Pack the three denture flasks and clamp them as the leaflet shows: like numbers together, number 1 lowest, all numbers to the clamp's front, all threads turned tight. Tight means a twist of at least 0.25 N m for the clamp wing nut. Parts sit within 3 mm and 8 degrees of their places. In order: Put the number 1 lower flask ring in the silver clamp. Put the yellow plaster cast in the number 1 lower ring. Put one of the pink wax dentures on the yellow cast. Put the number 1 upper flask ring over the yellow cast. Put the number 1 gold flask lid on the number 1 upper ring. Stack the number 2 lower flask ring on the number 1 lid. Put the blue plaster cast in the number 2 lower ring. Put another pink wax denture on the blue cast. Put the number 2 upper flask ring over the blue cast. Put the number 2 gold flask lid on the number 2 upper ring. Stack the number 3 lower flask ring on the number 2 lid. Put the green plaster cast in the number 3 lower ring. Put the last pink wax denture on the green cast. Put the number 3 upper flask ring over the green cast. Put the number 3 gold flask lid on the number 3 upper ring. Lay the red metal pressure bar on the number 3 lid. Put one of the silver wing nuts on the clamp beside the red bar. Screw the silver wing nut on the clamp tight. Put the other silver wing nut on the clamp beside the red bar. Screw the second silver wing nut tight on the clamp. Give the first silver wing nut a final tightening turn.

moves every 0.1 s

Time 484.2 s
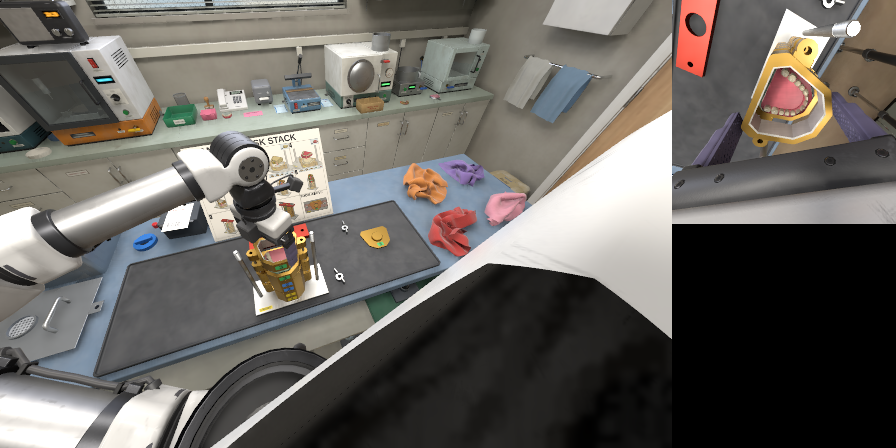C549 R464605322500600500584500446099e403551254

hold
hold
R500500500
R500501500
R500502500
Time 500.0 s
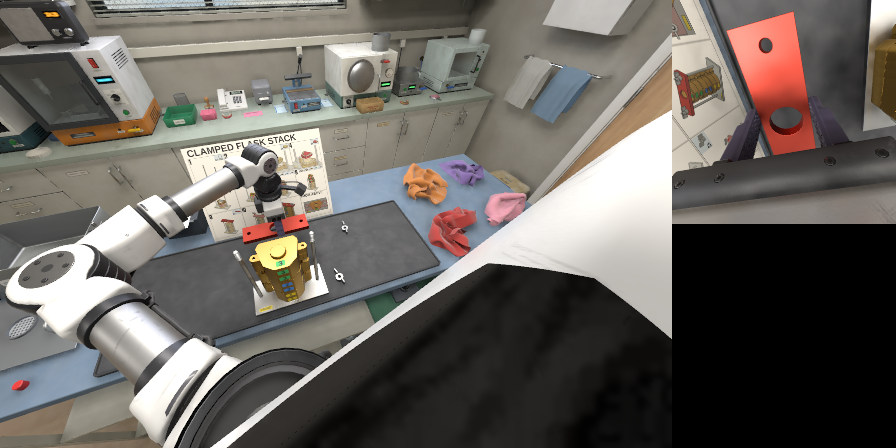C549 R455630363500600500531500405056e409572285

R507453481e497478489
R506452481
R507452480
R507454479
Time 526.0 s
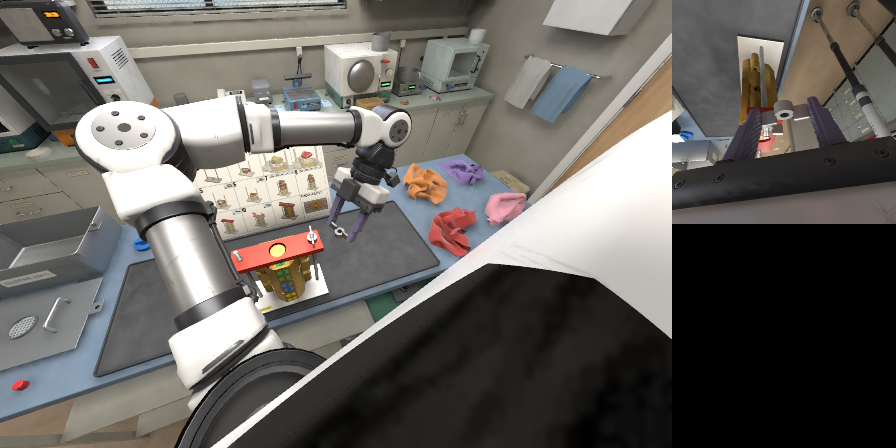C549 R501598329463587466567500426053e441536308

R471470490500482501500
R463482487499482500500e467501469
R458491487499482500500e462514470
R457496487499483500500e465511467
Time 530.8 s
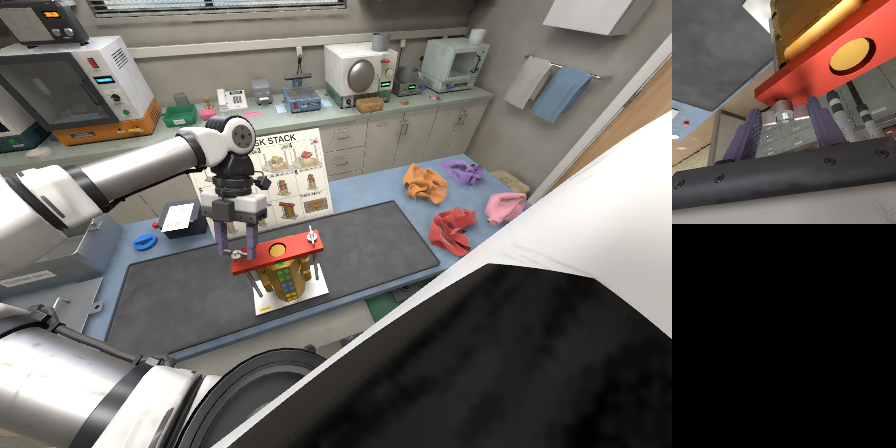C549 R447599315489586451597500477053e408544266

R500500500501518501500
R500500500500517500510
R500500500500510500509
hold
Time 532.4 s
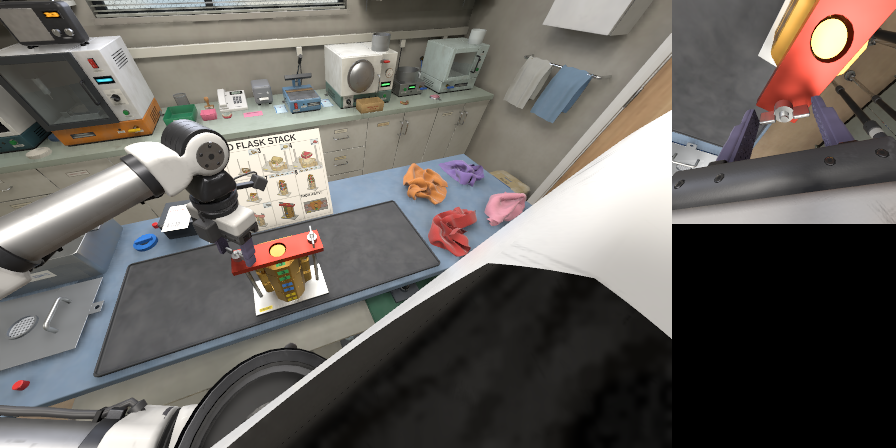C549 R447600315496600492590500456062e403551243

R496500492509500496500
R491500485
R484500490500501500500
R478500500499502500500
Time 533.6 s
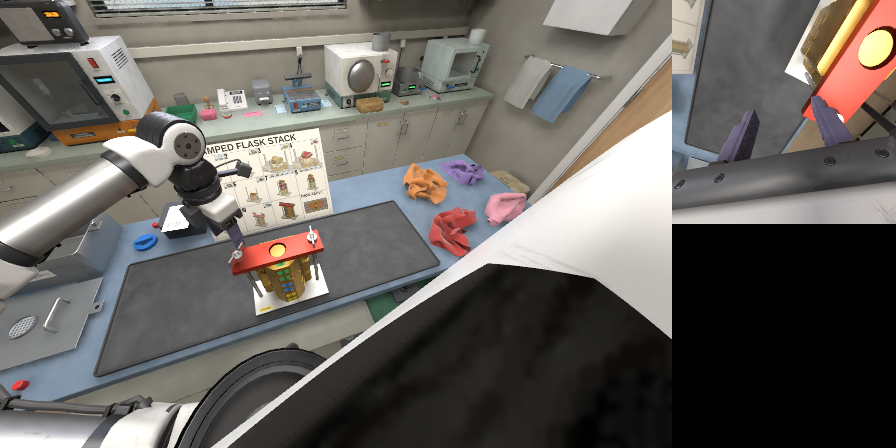C549 R441600326499600499585500447062e402556246

R519500480501503500500
R505500472500503499500
R492500472500502499500
R482500476500502500500
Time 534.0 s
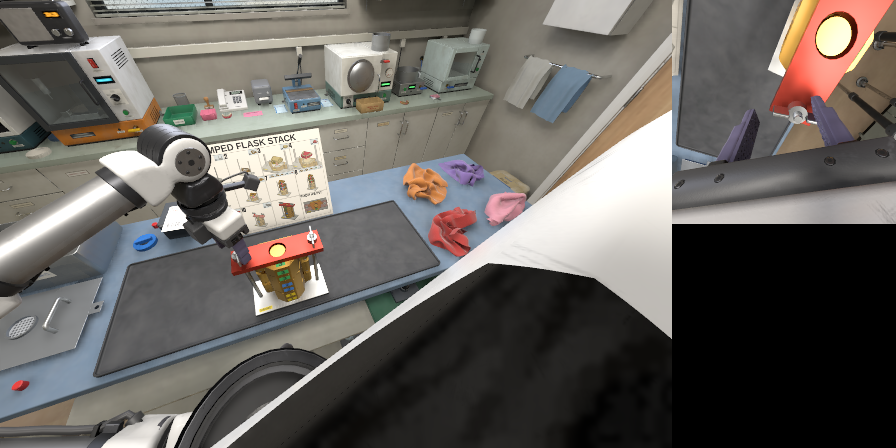C549 R444600316500600501583501444062e401557238

R474500491499503500500e502501480
R472501508499503499500e504489493
R481501522500503500500e502487511
R494500529500503501500
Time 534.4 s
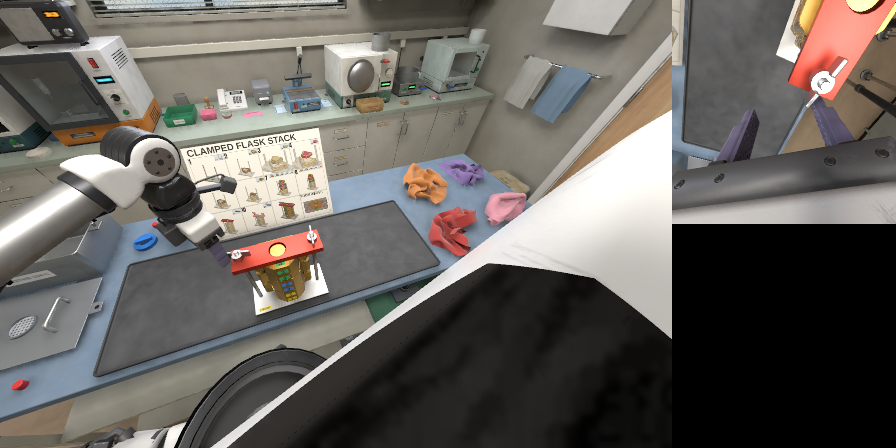C549 R434601318500600500580500440062e402555234

R509500530500503501500
R519500524500503500500
R527500510500503500500
R530500495500502500500
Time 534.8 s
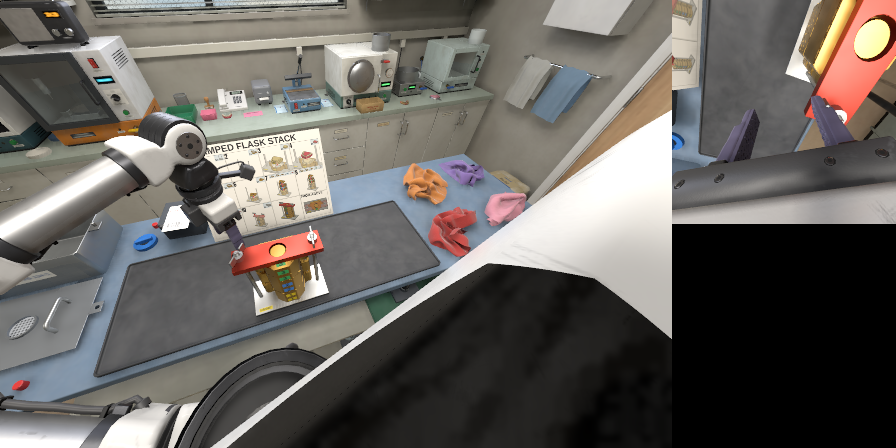C549 R439601327500600500578500437062e402553246

R521500480501502500500
R508500472501503500500
R493500472500503499500
R482500478499503499500
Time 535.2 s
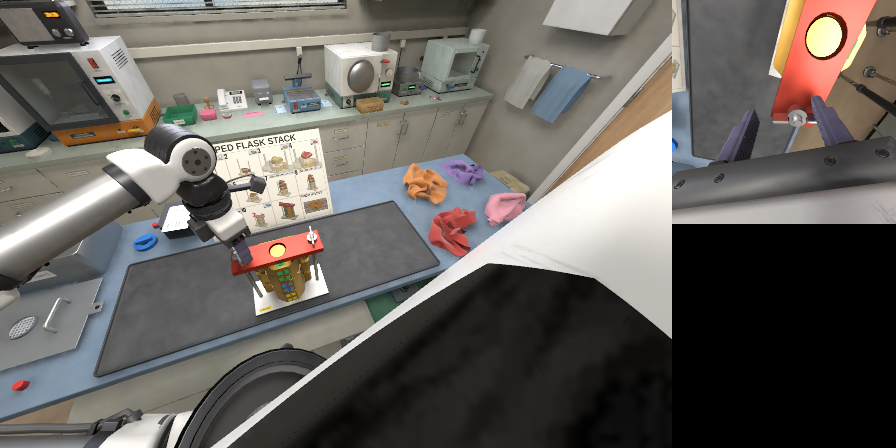C549 R445601317499600501575501434062e402554238

R474501491499503500500
R471501505500503500500
R480501520500503500500
R492500529500503501500
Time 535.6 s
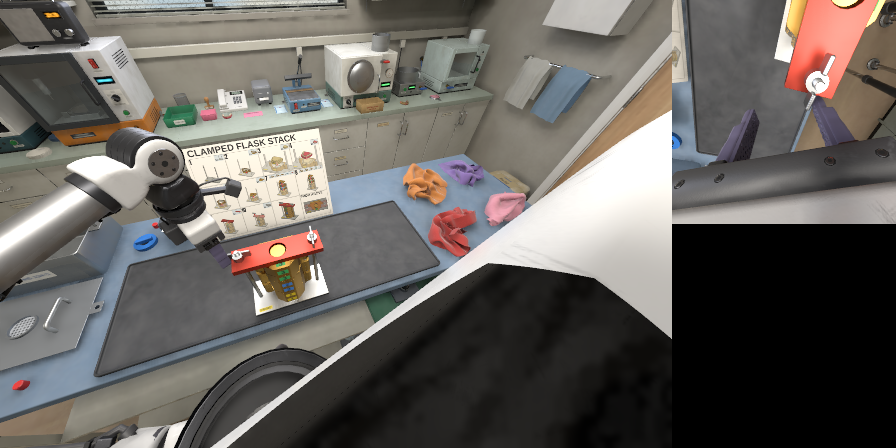C549 R435601319500600500572500430062e402557236

R507500529500503501500
R519500523500502500500
R527500511500502500500
R530500497500503500500
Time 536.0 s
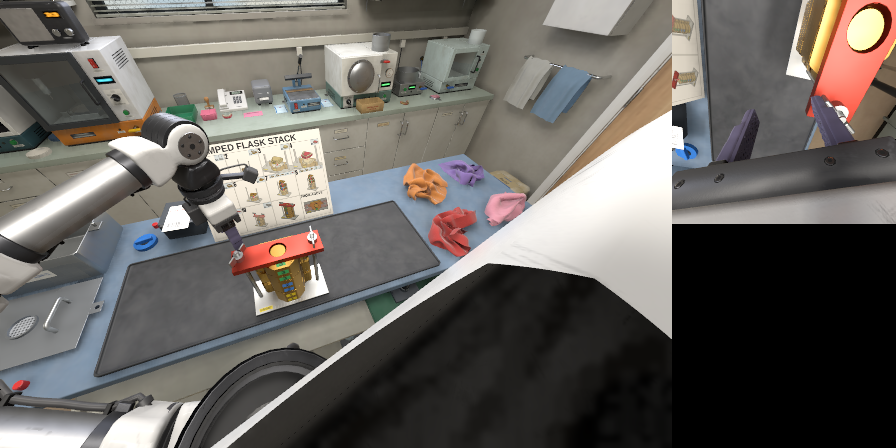C549 R441601328499600499569500427062e402555248

R523500483501503500500
R511500473501502500500
R495500472500502499500
R482500478500503499500
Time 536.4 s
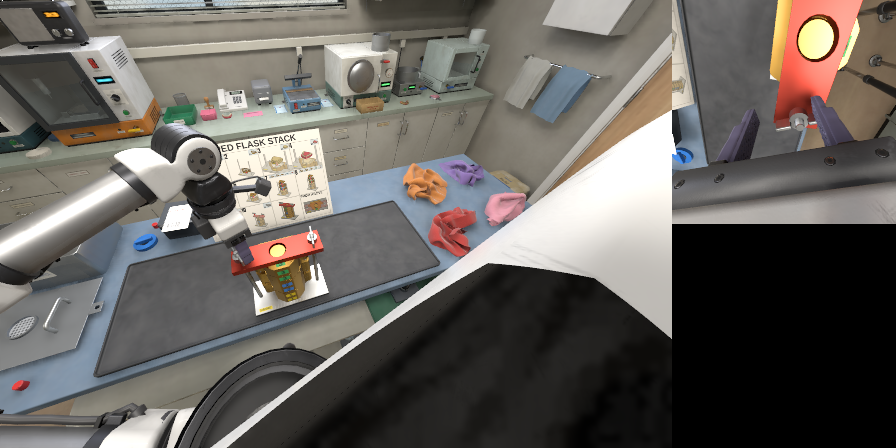C549 R446601318499600501566501425062e402555241

R474501490499503500500
R471501503499503500500
R478500518500503500500
R488500527500503500500
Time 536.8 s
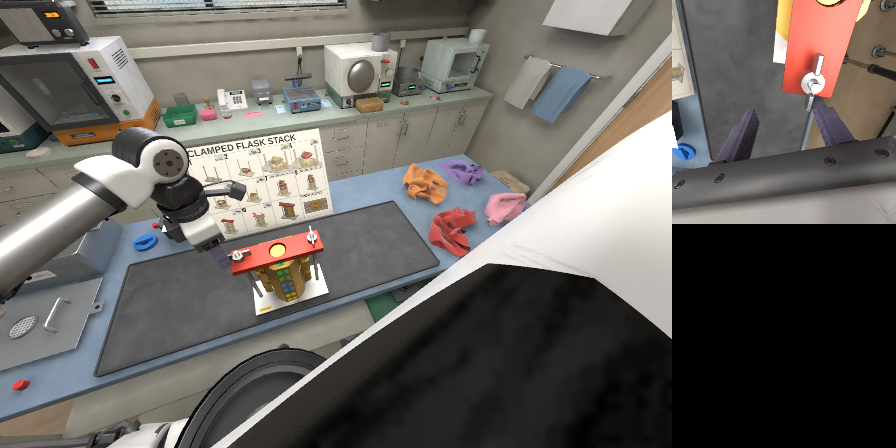C549 R436601319500600500562500422062e401559237

R495500520
hold
R500500501
hold
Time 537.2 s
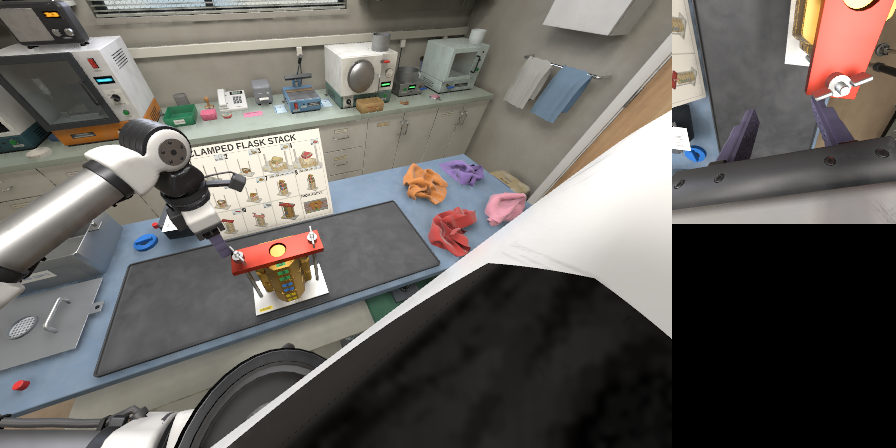C549 R434601324500600500561500421062e401558242

R502500502
R511500509500501500500
R521500515500502500500
R529500510500503500500
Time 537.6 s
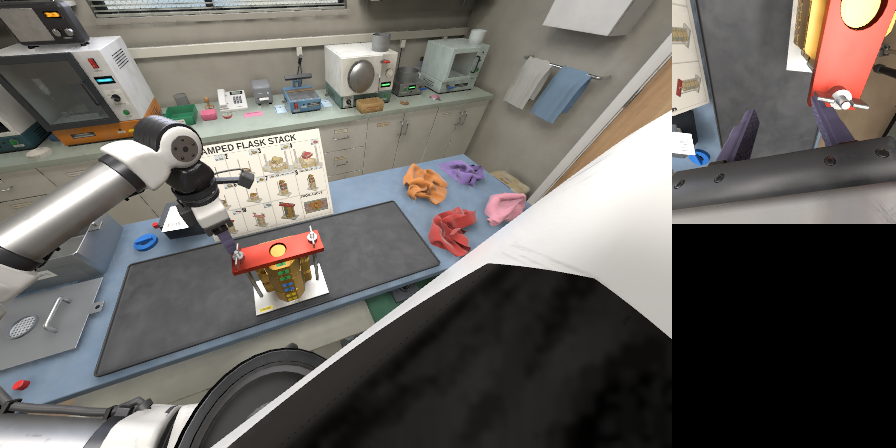C549 R439601327500600500560500420062e401557247

R531500500500503500500
R523500485500503500500
R512500473
R497501472500502499500
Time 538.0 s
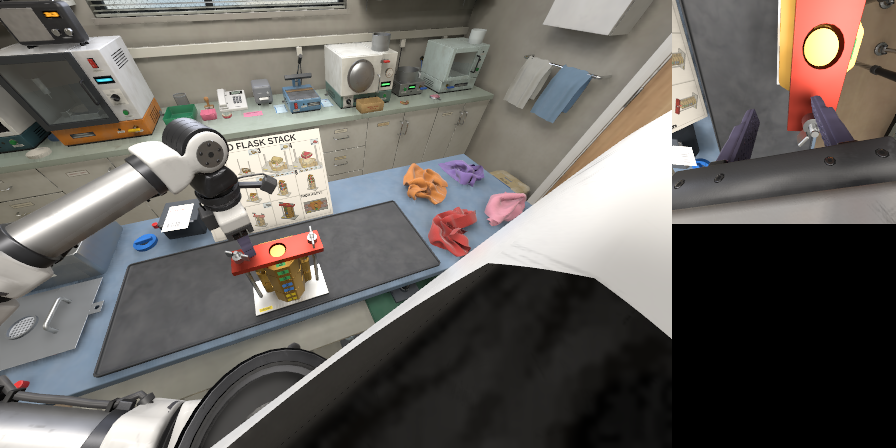C549 R449601322499600500556501417062e402556246

R483501478500503499500
R473500489500503500500
R473500497500503500478e501502483
R495500496e502495491
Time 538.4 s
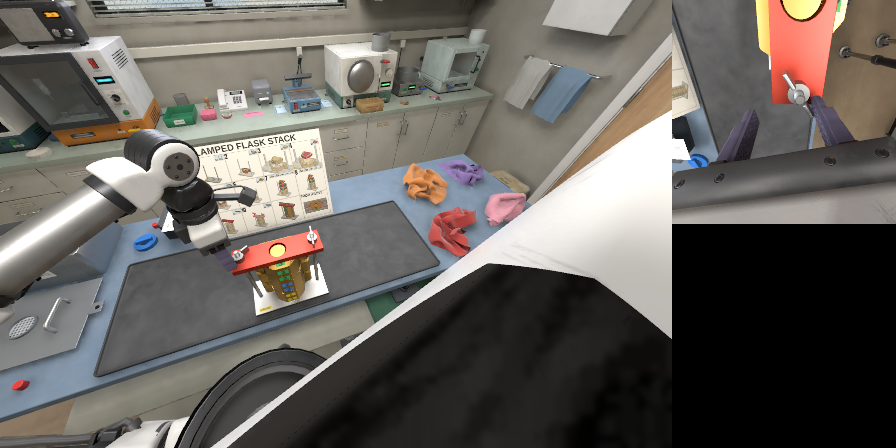C549 R439602316500600501552501415062e401559236

R517500492499500500472
R523500495
R517500500
R508500502
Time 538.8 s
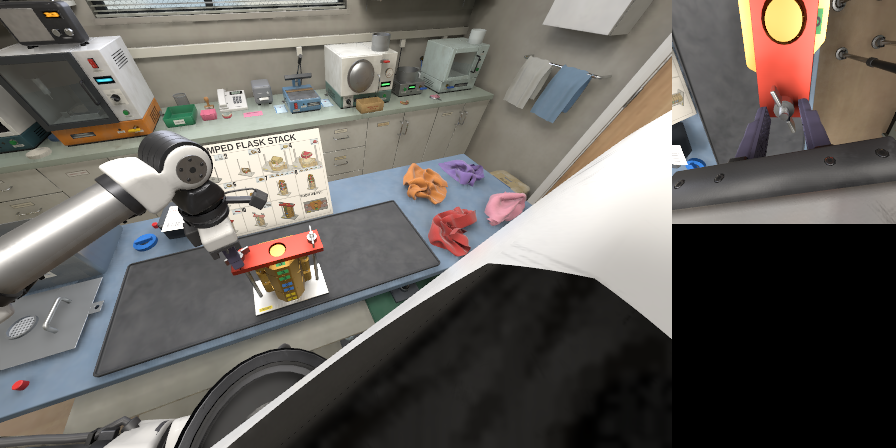C549 R446601315499600500552500415034e402556237

hold
R500500500
hold
R500500500500500500528
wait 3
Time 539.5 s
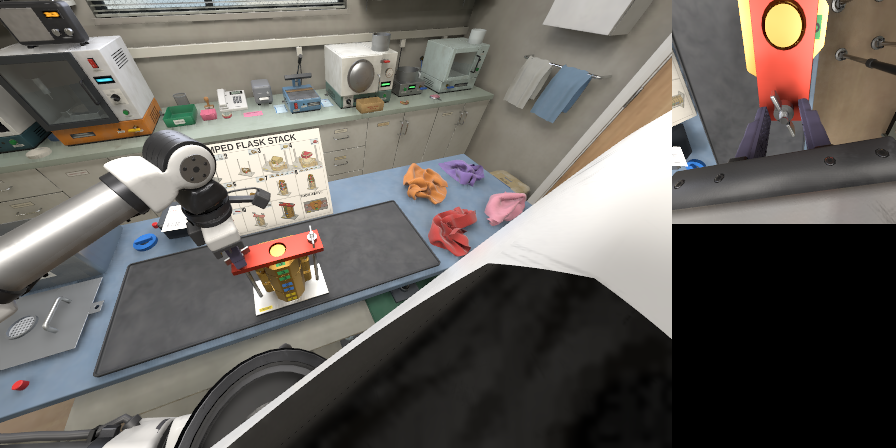C549 R447601315500600500552500415034e402556238

hold
hold
hold
hold
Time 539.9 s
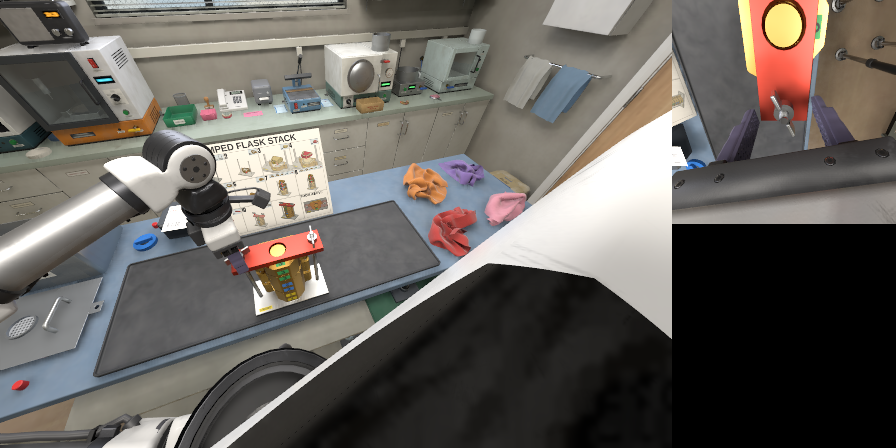C549 R447601315500600500552500415062e402556238

R498500500
R486500502501501500500
R473499504
R472499512
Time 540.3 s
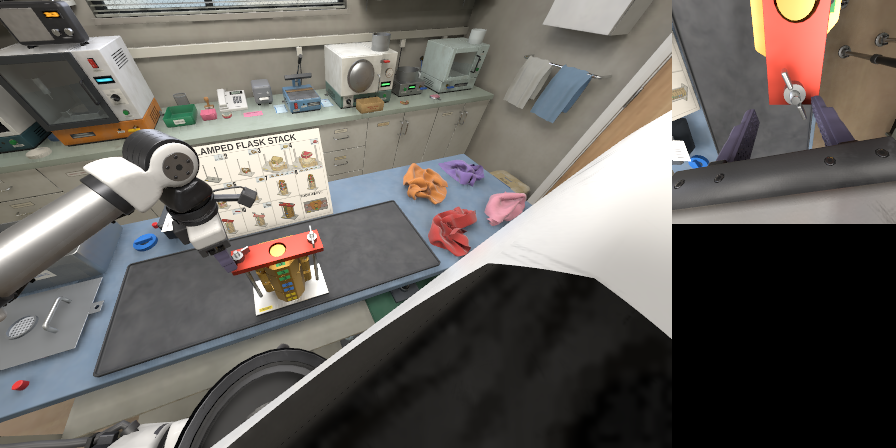C549 R439601316500600501552501414062e402557236

R479500521
R493501526499501501500
R506501528500501501500
R518500524
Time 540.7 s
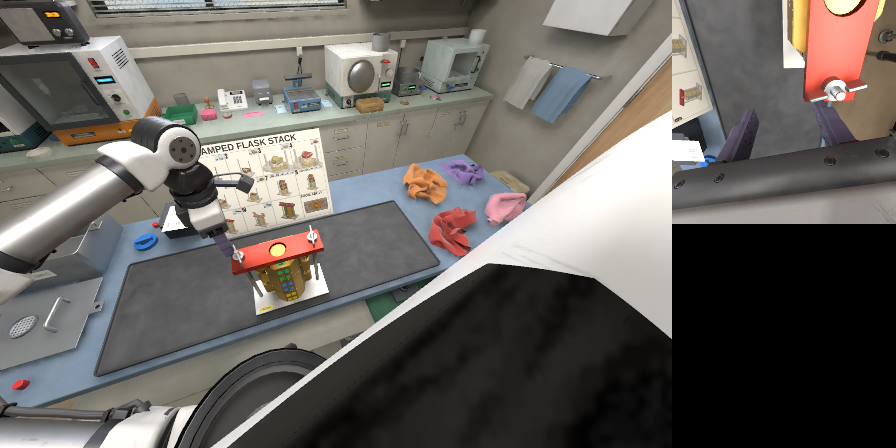C549 R438601326499600499550500414063e401557245

R525500517501500500500
R530500506
R533500495502499499500
R528501483
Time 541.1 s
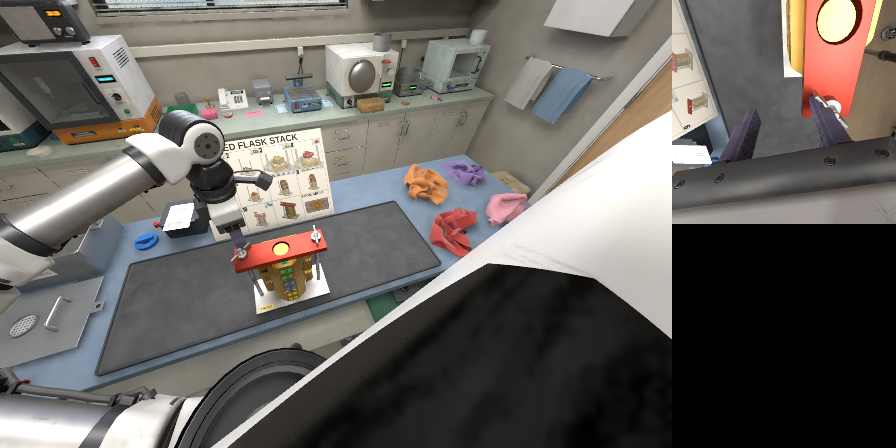C549 R446600326496600500548501412058e403554250

R520505472501499497500
R507507473
R494507482
R481506492
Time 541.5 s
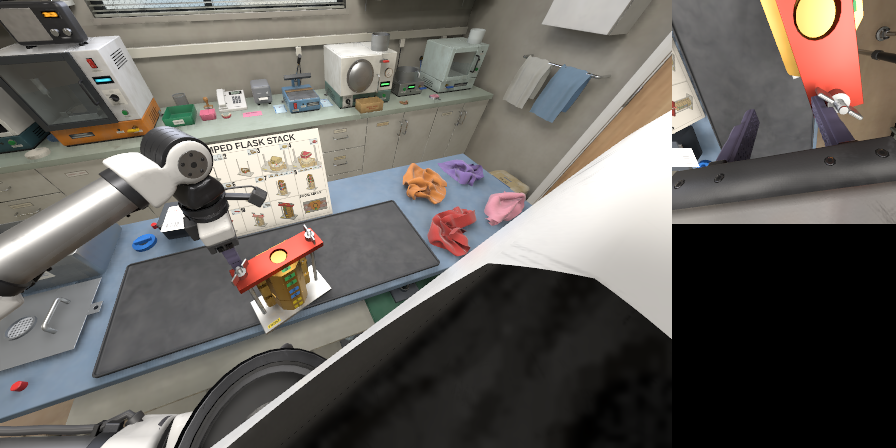C549 R443601317499600500548501412062e401557239

R477500499501498499478
R496500495
R518500490500500500472
R523500494
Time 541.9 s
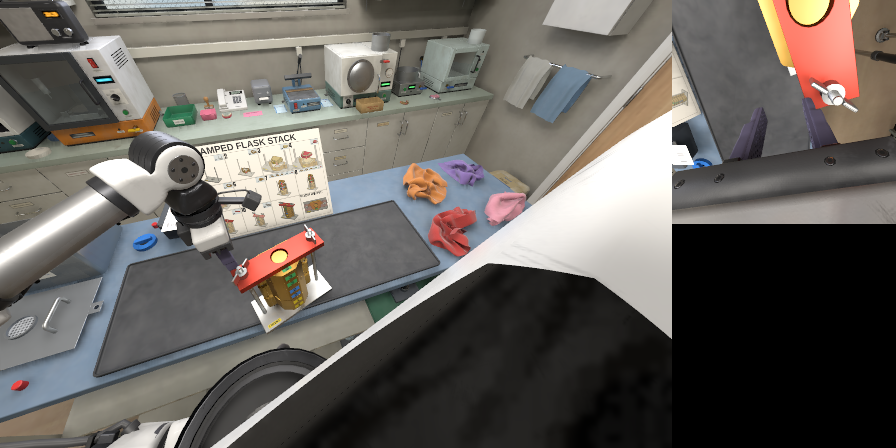C549 R444602315499600500548501412035e401558236

R517500500
R509500501
hold
hold
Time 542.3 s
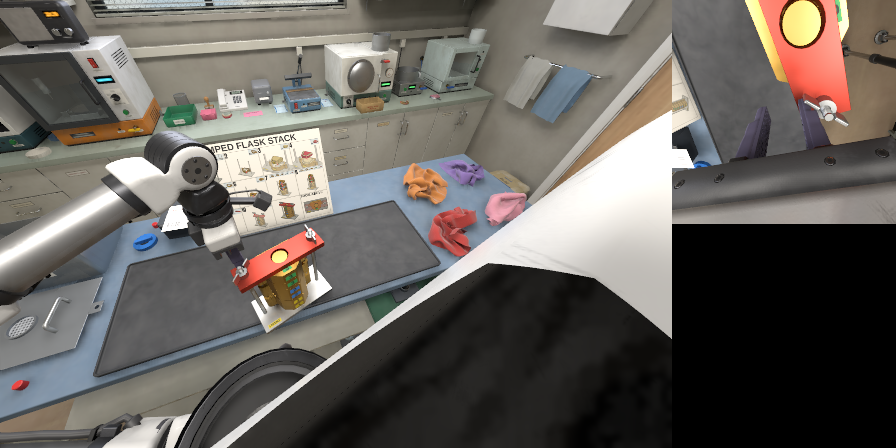C549 R447602315499600500548501412034e402556238

R499493503
R498485505
R504478504
R514475502499498500536
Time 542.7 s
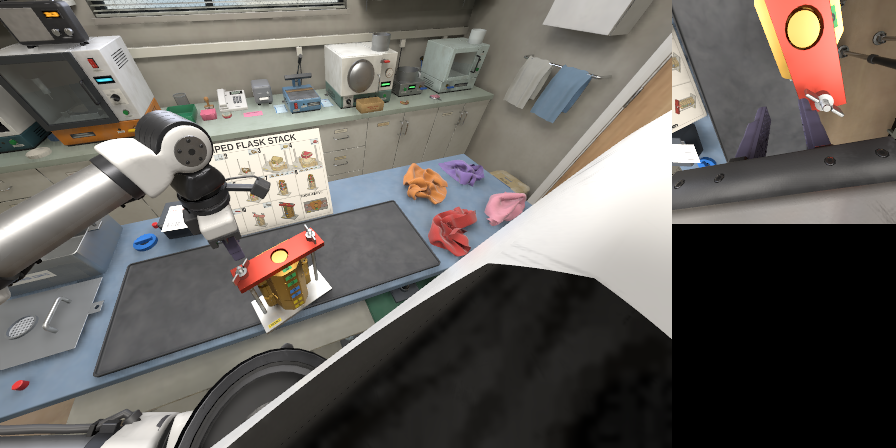C549 R449594316499600500549501413034e402554240

R529484501499495499500
R541496501498492499500
R541505501498492499500
R534510501498493499500
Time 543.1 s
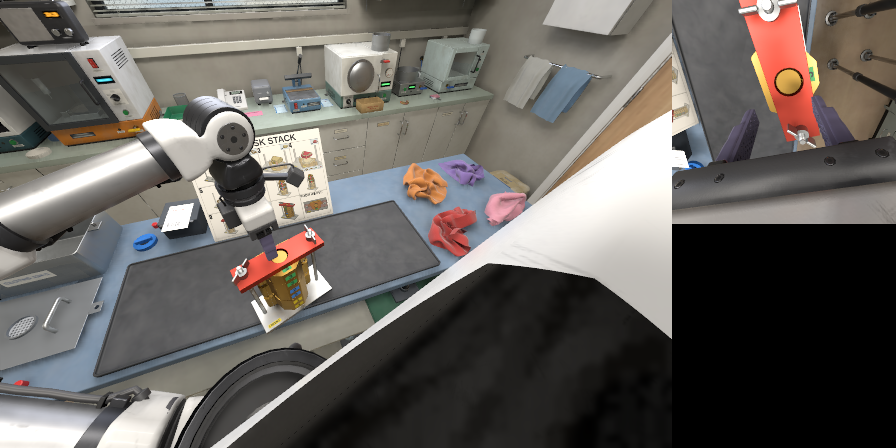C549 R465593317500600498558498418069e405545249

R520514500499495499500
R507516500
R500511500
hold
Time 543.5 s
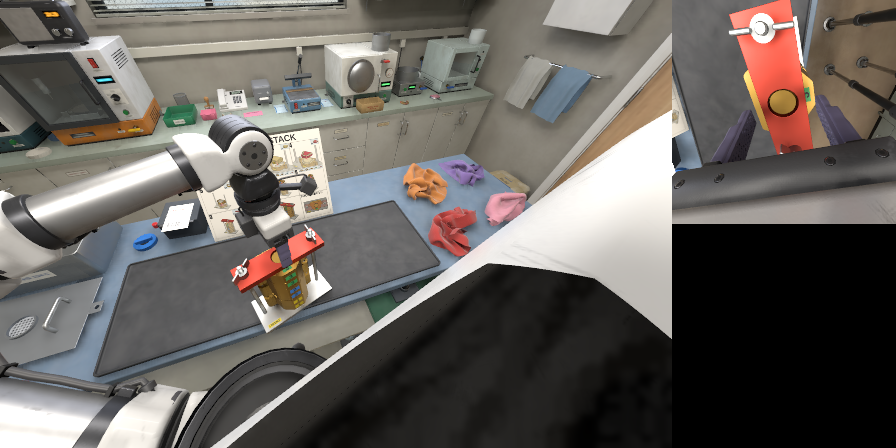C549 R468598317501600497560497420070e406545253

hold
hold
R500507501500501500500
R501514501
R501515500500501500500
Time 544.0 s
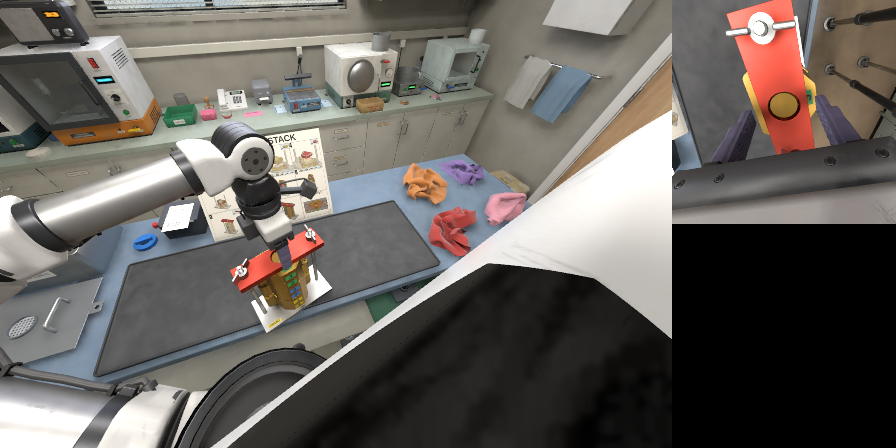C549 R468601317501600497559497420070e405546254

R500512500
R500507499
hold
R500501500
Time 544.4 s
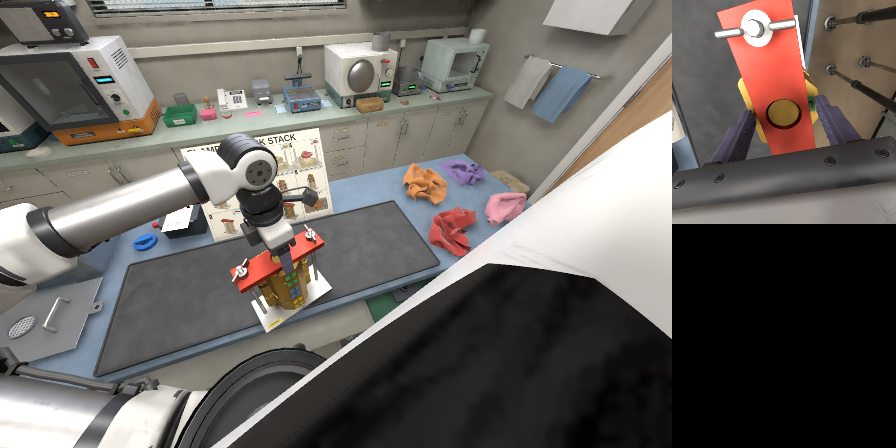C549 R468605317501600497559497419070e405548254

R500500501500500500470
hold
R500500500
hold
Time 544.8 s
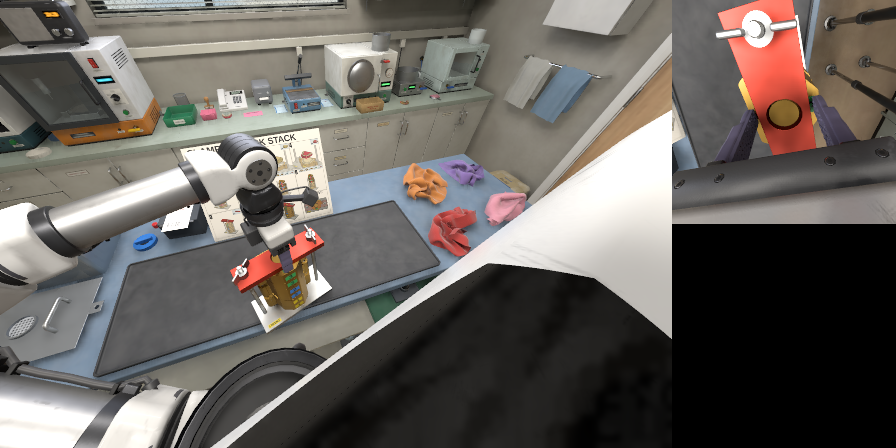C549 R468605317501600497559497419057e405548254

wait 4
R500499500
R500497500
R500495500
R500493500
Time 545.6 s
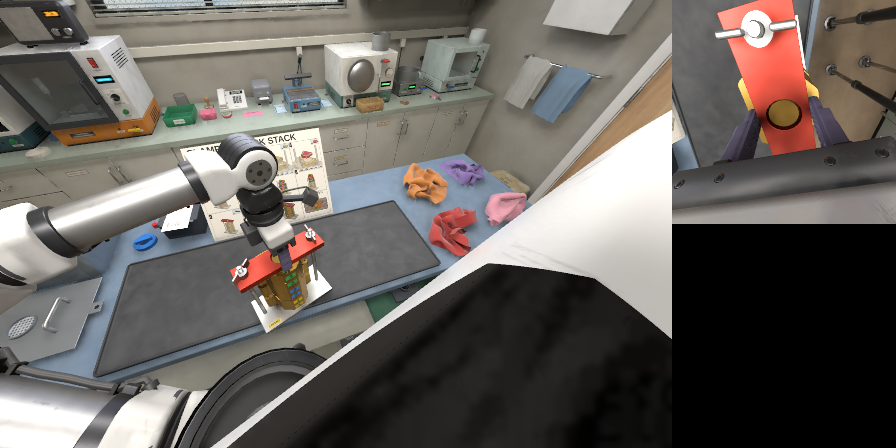C549 R468605317501600497559497419056e405547254

R500491500
R500489500
R500488500
hold
hold
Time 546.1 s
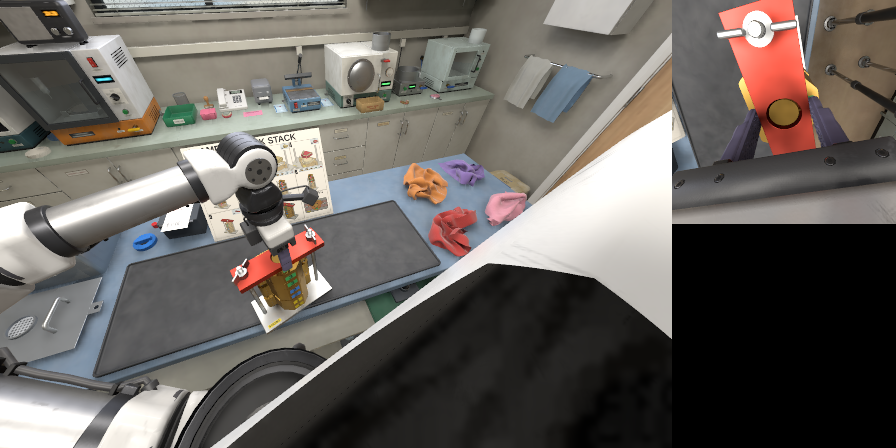C549 R468604317501600497559497419056e405547253

hold
hold
R501490502500500501500
R502489503499500501500
R503488505499501501500
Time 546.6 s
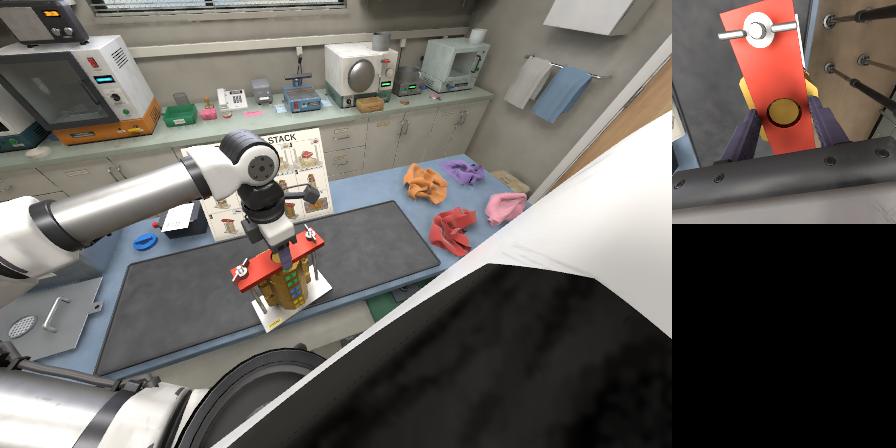C549 R469603317500600495559496419056e406546255

R503489506499502501500
R501491507500504501500
R499493507501506500500
R496499504500508500500
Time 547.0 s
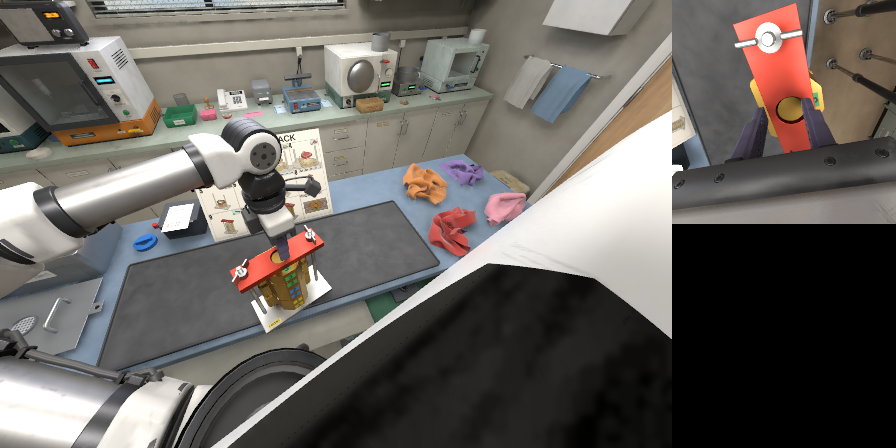C549 R468601320498600495554497416040e406545258

R496502502499506500500
hold
hold
R502488501500500500494
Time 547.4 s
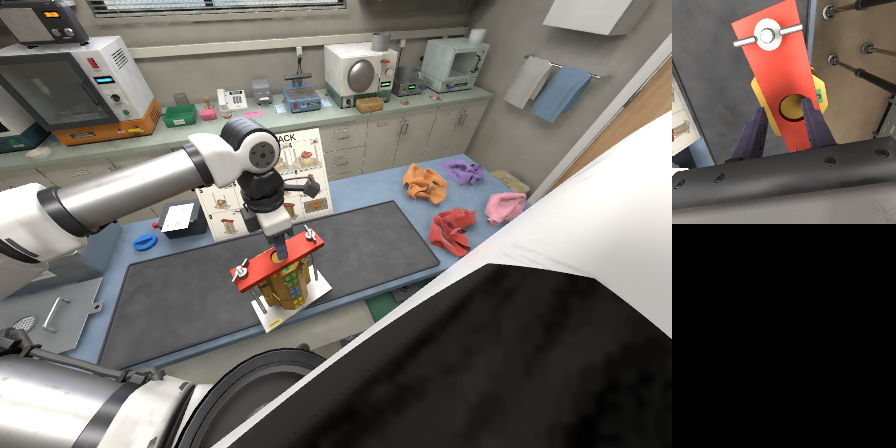C549 R468600320498600495551496414040e406546258

R503476502500498500500
R507476503500486501500e505490506
R510481505500473501500e505492510
R512489507500466501500e504498514
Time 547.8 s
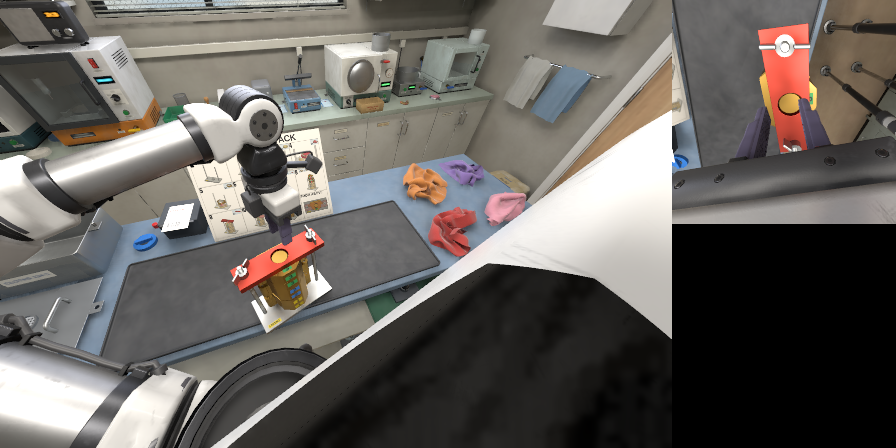C549 R471591322499600495573497431034e408542261

R513495507500463501500e504499515
R514500506500463501500e503502515
R514502507501463501500e502505516
R514504508501463501500e503504516
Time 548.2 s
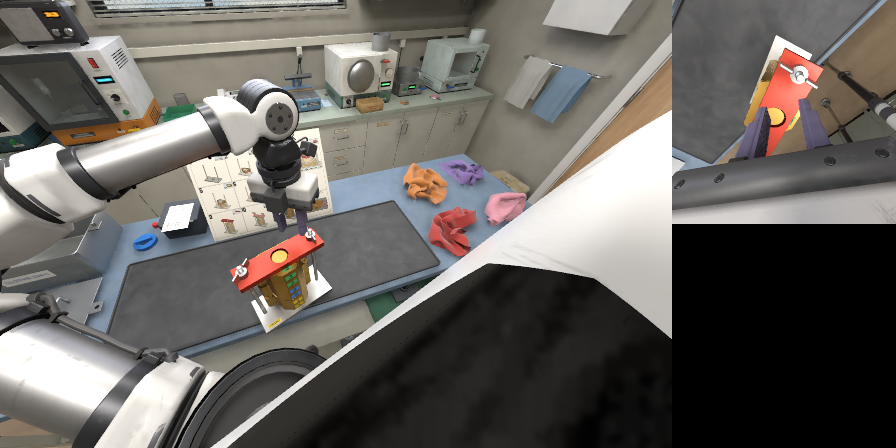C549 R477591325500600496598499481034e409543268

R515507508501464501500e502507517
R516513508501472500500e504506518
R516519508500482500500e505501516
R510521505500491500500e503503511
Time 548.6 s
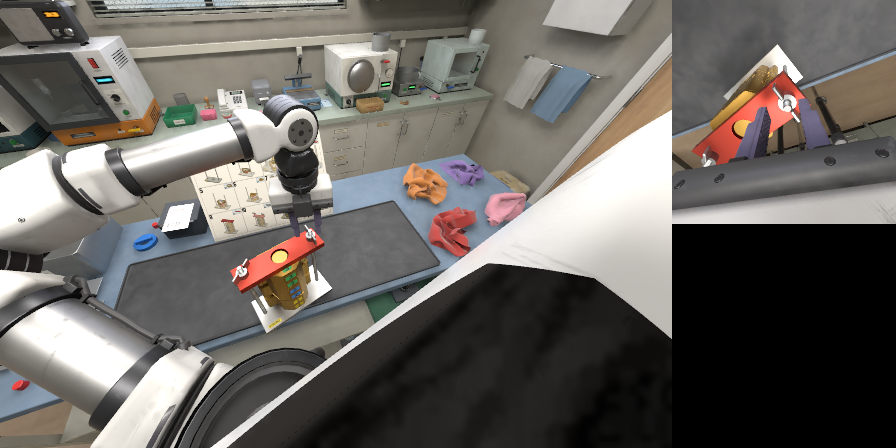C549 R483596328501600496599499516034e411544275

R504519501e500505504
R501511500e499504501
R500503500
hold
hold
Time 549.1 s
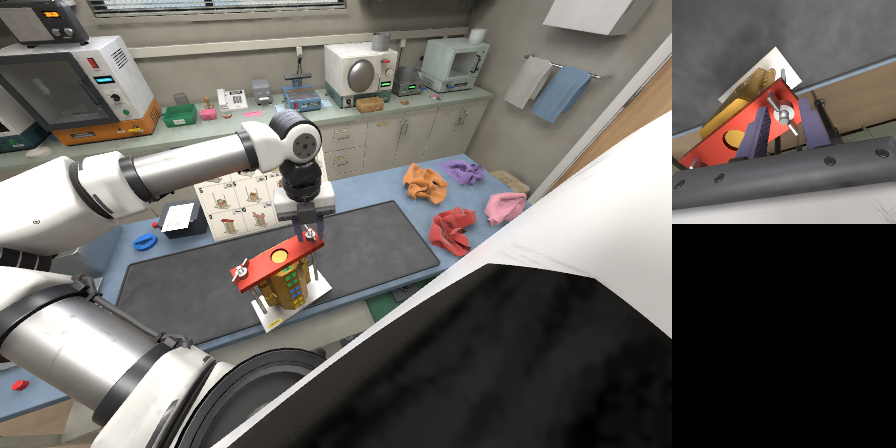C549 R484601329502600497598499518034e411546276

hold
R500500501500500500476
hold
hold
hold
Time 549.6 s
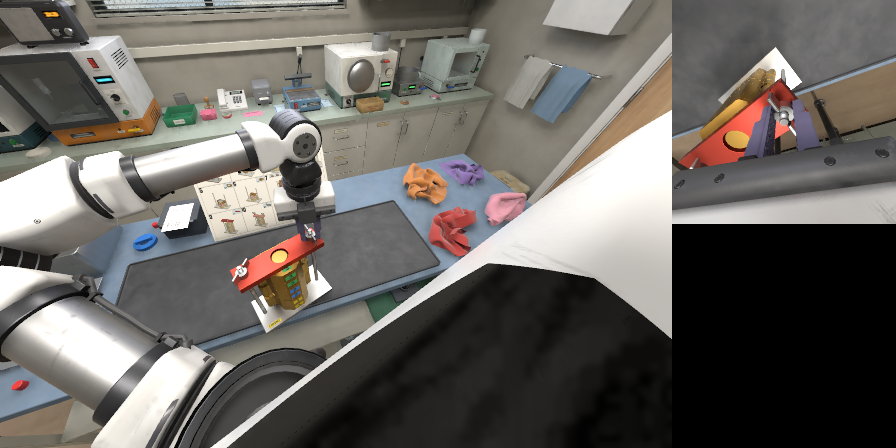C549 R484601329502600497598499518020e411546277

hold
hold
R500500500500504500500
R500500500501523499500
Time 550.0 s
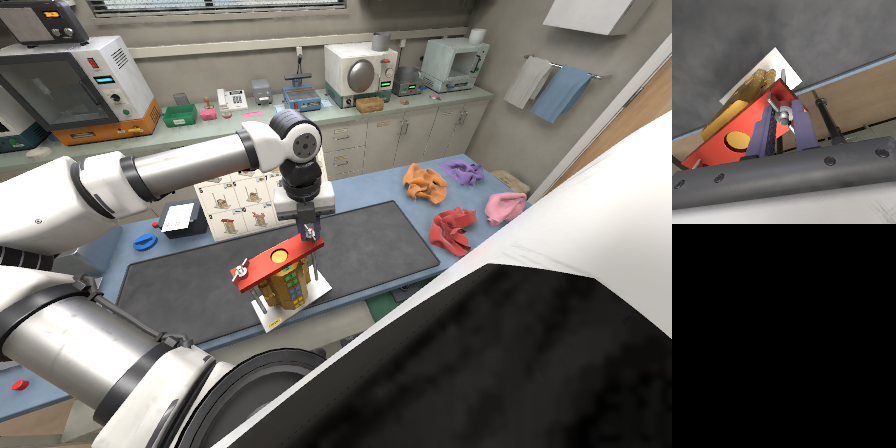C549 R484601329501600497599499512020e411546277

R500500500501543498500
R500500500501553498500
R500500500501552498500
R500500500501540498500
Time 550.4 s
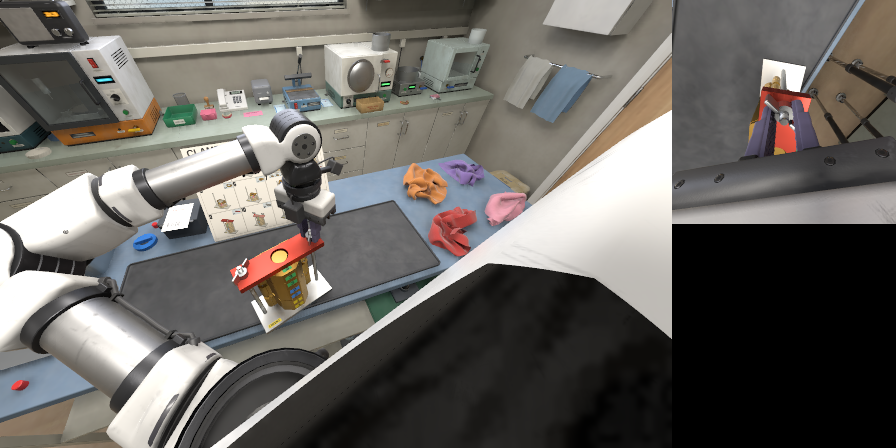C549 R484601329501600497582497443021e409556280

R500500500500527499500
R500500500500521500500e500500501
R500500500500499500500e500500500
hold
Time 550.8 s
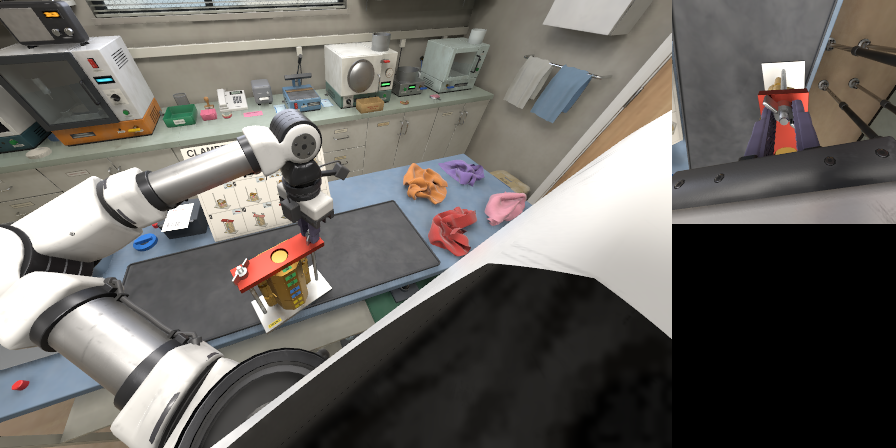C549 R484601329501600497572497431021e409558282

hold
hold
hold
R500500500500500500514
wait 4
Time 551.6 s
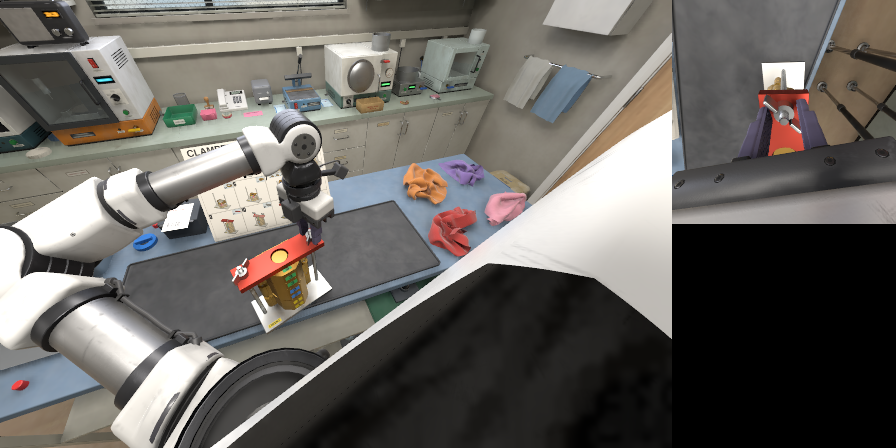C549 R484601329501600497575497433034e409558282

hold
hold
R499491500
R497478498
